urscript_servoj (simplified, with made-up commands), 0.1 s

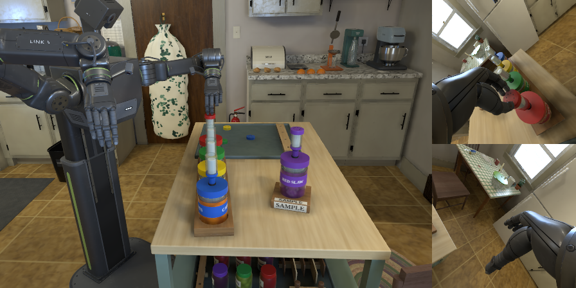R joints 157 54 -141 118 87 -81 88, 478 -308 1185, 0 0 -100, 79 -62 0, 81, tips 13 -10 103, 18 89 104, 3 90 105, -11 90 102, -24 88 86. L joints 92 69 -77 126 98 -64 2, 425 174 1102, 0 0 -100, -55 83 0, 20, tips 13 -21 105, 20 -55 105, 5 -54 105, -8 -34 56, -18 -33 50. Torso joints 745. Base. Camera 1059 -750 1447, -51 77 -39, 84 54 -2
right: servoj([2.7384, 0.9428, -2.4570, 2.0513, 1.5133, -1.4132, 1.5407])
right: rq_move(0)
right: set_thumb([0.013, -0.010, 0.103])
right: set_index([0.018, 0.089, 0.104])
right: set_middle([0.003, 0.090, 0.105])
right: set_ring([-0.011, 0.090, 0.102])
right: set_little([-0.024, 0.088, 0.086])
left: servoj([1.6007, 1.2121, -1.3378, 2.2066, 1.7140, -1.1246, 0.0299])
left: rq_move(190)
left: set_thumb([0.013, -0.021, 0.105])
left: set_index([0.020, -0.055, 0.105])
left: set_middle([0.005, -0.054, 0.105])
left: set_ring([-0.008, -0.034, 0.056])
left: set_little([-0.018, -0.033, 0.050])
set_torso([0.745])
set_base([0.000, 0.000, 0.0000])

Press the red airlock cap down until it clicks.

left: rq_move(217)
left: set_thumb([0.013, -0.026, 0.105])
left: set_index([0.020, -0.051, 0.105])
left: set_middle([0.005, -0.049, 0.105])
left: set_ring([-0.008, -0.034, 0.055])
left: set_little([-0.017, -0.033, 0.050])
set_base([0.000, 0.000, 0.0002])
